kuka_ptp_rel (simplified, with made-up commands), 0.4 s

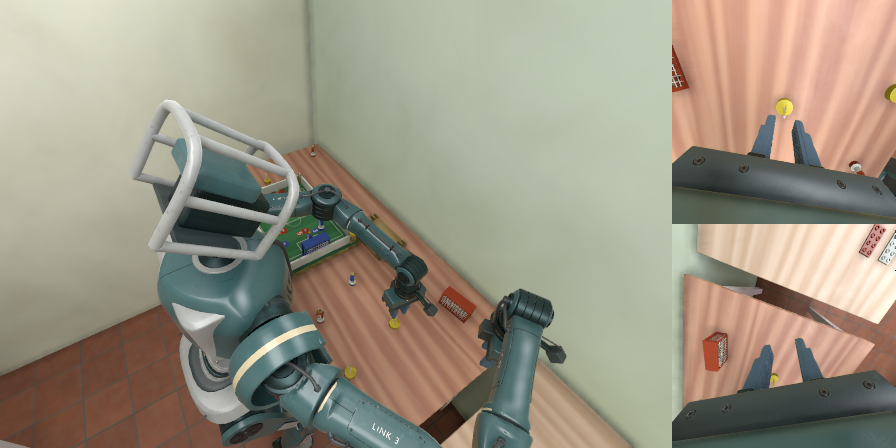R joints 98 67 -91 95 -86 96 -96, 461 -388 208, 1 0 -100, -84 -54 -1, 32. L joints 86 -15 -99 64 90 -82 -18, 420 -156 85, 0 0 -100, -99 13 0, 25. Torso joints 387. Base. Camera 8 -433 925, 38 58 -72, 84 -54 1

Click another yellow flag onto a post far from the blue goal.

L: PTP_REL {A1 -2.16, A2 -0.35, A3 -1.23, A4 -0.88, A5 -1.46, A6 1.49, A7 3.75}
